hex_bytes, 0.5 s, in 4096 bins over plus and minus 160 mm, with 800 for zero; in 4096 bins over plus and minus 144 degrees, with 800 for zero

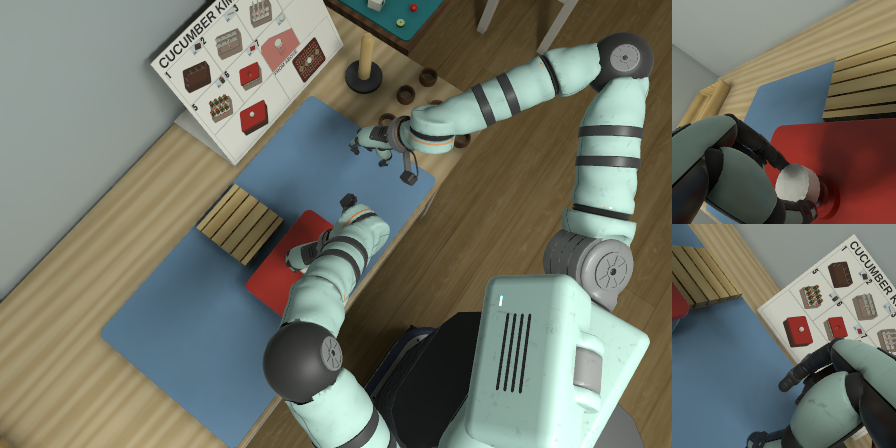R 76 944 455, 0 100 0, -89 0 45, 28, tips 13 11 104, 13 67 105, 6 37 62. L -49 976 241, 0 100 0, 97 0 23, 18, tips 13 -17 104, 12 -58 105, 6 -37 53. Base. Camera 1105, 1 95 31, 100 -1 0

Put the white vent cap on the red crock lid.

809805800800800800A6D8008008008008008008008008007FB82580D8008017FCF767F37FE8008008008008007FB7F0800800800
